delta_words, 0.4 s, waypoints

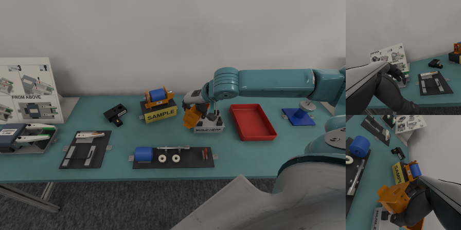R 89 452 422, 20 97 15, -80 7 59, 48, tips 15 12 125, 21 76 125, 4 76 125. L -448 382 128, 30 89 35, 43 21 -88, 74, tips 15 -2 125, 21 -92 126, 4 -91 125. Base. Head -33 48. Camera 586, 0 74 67, 100 0 0

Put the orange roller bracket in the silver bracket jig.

R right 34 away 16 tipaway 1 cw 25 tipleft 1 close 15t502530494i499481496m500488497 L tipaway 0 open 1t500500500i500500500m500501500 B500500500 E501500
